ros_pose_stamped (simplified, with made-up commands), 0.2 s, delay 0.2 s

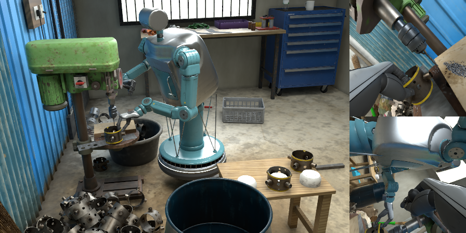R 312 -247 208, 47 72 -51, -29 67 68, 0, tips 13 49 121, 21 45 124, 3 50 126. L 482 -37 69, 46 0 -89, -89 3 -46, 0, tips 14 -40 124, 21 -53 125, 4 -56 126. Base. Camera 1140 1700 897, -47 -79 -38, -85 52 -4
right_pose: {position: {x: 0.3120, y: -0.2474, z: 0.2080}, orientation: {x: -0.035, y: 0.868, z: 0.402, w: 0.288}}
right_gripper: {position: 0.0000}
right_thumb: {thumb_x: 0.0128, thumb_y: 0.0491, thumb_z: 0.1209}
right_index: {index_x: 0.0210, index_y: 0.0445, index_z: 0.1236}
right_middle: {middle_x: 0.0034, middle_y: 0.0499, middle_z: 0.1260}
left_pose: {position: {x: 0.4819, y: -0.0370, z: 0.0686}, orientation: {x: -0.678, y: 0.696, z: -0.167, w: 0.169}}
left_gripper: {position: 0.0000}
left_thumb: {thumb_x: 0.0141, thumb_y: -0.0397, thumb_z: 0.1241}
left_index: {index_x: 0.0210, index_y: -0.0533, index_z: 0.1248}
left_middle: {middle_x: 0.0044, middle_y: -0.0559, middle_z: 0.1256}
base: {forward: 0.0000, left: 0.0000, turn_left: 0.000}

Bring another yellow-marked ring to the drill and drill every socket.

right_pose: {position: {x: 0.3099, y: -0.2507, z: 0.2100}, orientation: {x: -0.035, y: 0.867, z: 0.407, w: 0.285}}
right_thumb: {thumb_x: 0.0181, thumb_y: 0.0596, thumb_z: 0.1164}
right_index: {index_x: 0.0188, index_y: 0.0333, index_z: 0.1185}
right_middle: {middle_x: 0.0046, middle_y: 0.0406, middle_z: 0.1211}
left_pose: {position: {x: 0.4784, y: -0.0427, z: 0.0682}, orientation: {x: -0.671, y: 0.702, z: -0.171, w: 0.167}}
left_thumb: {thumb_x: 0.0157, thumb_y: -0.0577, thumb_z: 0.1172}
left_index: {index_x: 0.0201, index_y: -0.0419, index_z: 0.1200}
left_middle: {middle_x: 0.0044, middle_y: -0.0477, middle_z: 0.1205}
